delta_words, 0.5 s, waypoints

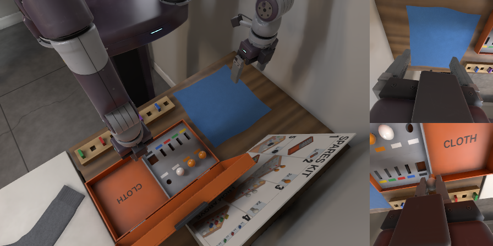R -136 612 230, -1 100 0, -80 0 -60, 23. L 202 518 467, 0 100 0, -87 0 -50, 94. Base. Camera 710, 0 88 48, 100 0 0

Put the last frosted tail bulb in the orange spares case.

R right 80 down 6 near 63 tipright 1 close 8 L near 1 B500500500
